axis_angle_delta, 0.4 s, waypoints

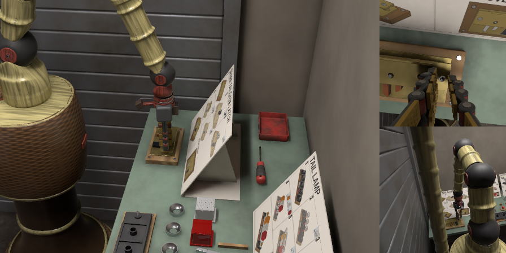R 502 -40 70, 0 -1 -100, 11 -99 1, 16. Base. Camera 646 -1299 1078, -4 80 -59, 100 5 0

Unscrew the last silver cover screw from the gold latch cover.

position: 0.0 0.0 -1.0; rotation: 0.29 -0.87 0.39 0.1
